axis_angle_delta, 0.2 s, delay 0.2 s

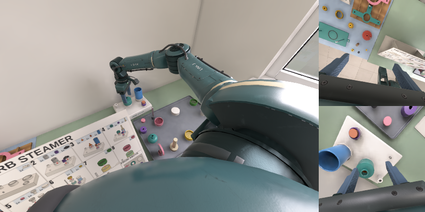R 594 -251 138, 1 0 -100, -65 76 -1, 68. L 438 367 434, 0 0 -100, 0 -100 0, 110. Base. Head -43 46. Camera 88 -55 576, 51 -48 -72, -68 -73 0

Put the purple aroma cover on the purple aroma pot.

right position: -8.6 1.5 -2.5; rotation: 0.06 0.04 1.00 8.9; gripper: 5.2
left position: 0.0 0.0 0.0
base: 0.0 0.0 0.0
